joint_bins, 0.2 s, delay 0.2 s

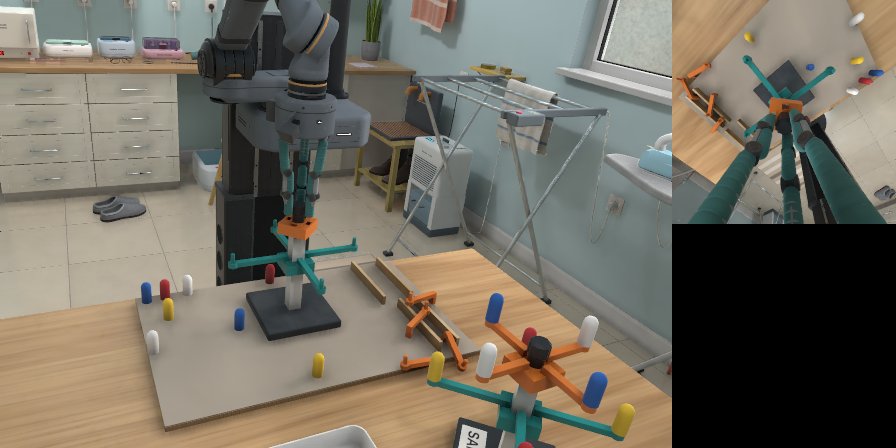R joints 85 -89 32 93 -17 65 163, 467 -122 1062, 0 0 -100, 8 -100 0, 27. Torso joints 859. Base. Camera 1320 -473 1467, -81 40 -43, 41 91 9

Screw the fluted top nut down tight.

128 128 128 128 128 128 129 74 128 128 128 128
